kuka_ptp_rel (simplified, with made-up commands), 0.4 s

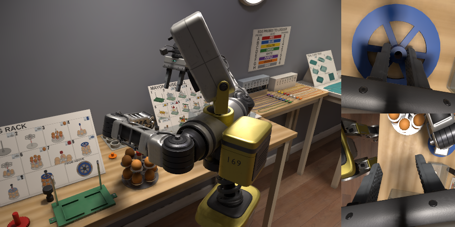R joints 114 42 -63 111 -52 101 -3, 304 -98 1273, 1 34 -94, 100 -4 0, 51. L joints 88 -3 -110 73 -102 60 58, 492 -97 902, 28 -13 -95, -41 -91 0, 23. Torso joints 457. Base. Camera -304 738 1617, 54 -73 -41, -80 -59 0

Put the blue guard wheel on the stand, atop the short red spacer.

R: PTP_REL {A1 0.03, A2 -0.03, A3 0.01, A4 0.03, A5 0.01, A6 -0.01, A7 0.06}
L: PTP_REL {A1 4.33, A2 1.98, A3 2.72, A4 4.12, A5 2.55, A6 3.48, A7 0.28}
L: GRIP(0.9)
